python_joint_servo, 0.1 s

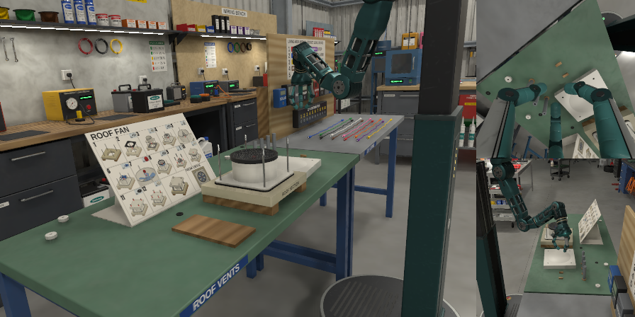R joints 18 16 114 -26 -97 -148, 448 -167 1037, 0 1 -100, -49 87 0, 34, tips 0 -26 153, 22 13 152, -22 13 152. Torso joints 813. Base. Camera -268 1293 1233, 58 -78 -26, -81 -58 -6
arm.servo_j([0.309, 0.272, 1.988, -0.453, -1.696, -2.579])
arm.gripper.move(0.034)
arm.move_thumb(0.000, -0.026, 0.153)
arm.move_index(0.022, 0.013, 0.152)
arm.move_middle(-0.022, 0.013, 0.152)
torso.move(0.813)
base.move(0.000, 0.000, 0.000)

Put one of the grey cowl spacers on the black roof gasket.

arm.servo_j([0.234, 0.270, 1.935, -0.449, -1.645, -2.557])
arm.move_thumb(0.000, -0.026, 0.152)
arm.move_index(0.021, 0.013, 0.152)
arm.move_middle(-0.021, 0.013, 0.152)
base.move(0.000, 0.000, -0.001)
